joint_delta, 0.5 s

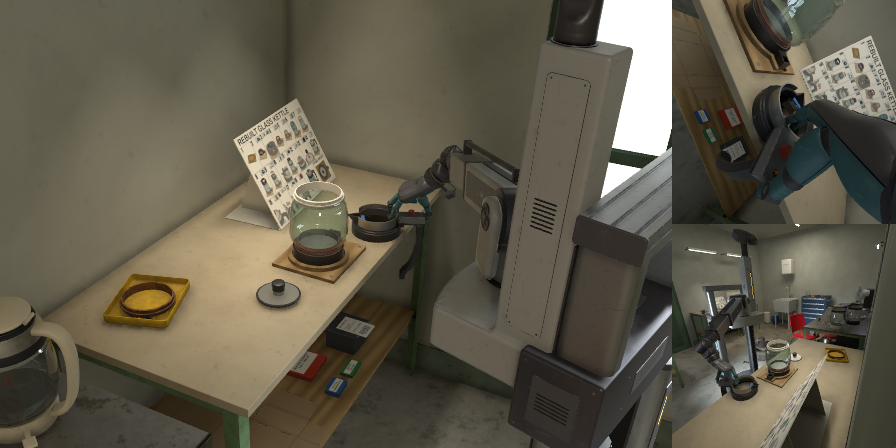R joints 44 76 165 41 -65 -105, 609 -387 55, 18 -19 -97, 74 67 0, 93, tips 15 -8 122, 23 102 120, 6 103 123, -9 31 78, -18 32 70. Torso joints 705. Base. Camera -489 1177 1041, 58 -66 -47, -74 -67 3

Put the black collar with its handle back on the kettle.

R501493502502505494477t502533500i500483503m500482500r500499496l501499496 B500500500
